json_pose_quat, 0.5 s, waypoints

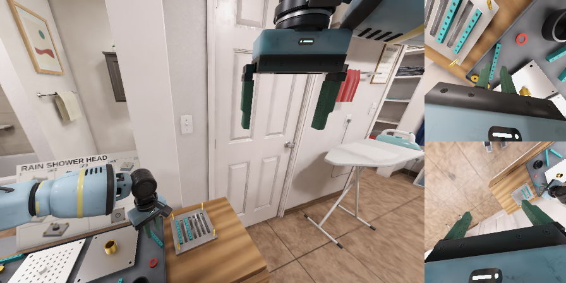R 419 -106 487, 0 0 -100, 0 100 0, 110. L 533 228 58, 0 0 -100, -80 60 0, 23. Base. Camera 182 3 542, 93 3 -36, 3 -100 0
{"right": {"position": [0.419, -0.106, 0.487], "rotation": [0.001, 0.000, 1.000, 0.001], "gripper": 0.110}, "left": {"position": [0.533, 0.228, 0.058], "rotation": [0.003, -0.445, 0.895, 0.000], "gripper": 0.023}, "base": [0.000, 0.000, 0.000]}

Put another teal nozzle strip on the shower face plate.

{"left": {"position": [0.537, 0.231, 0.028], "rotation": [-0.001, -0.449, 0.894, 0.002]}}
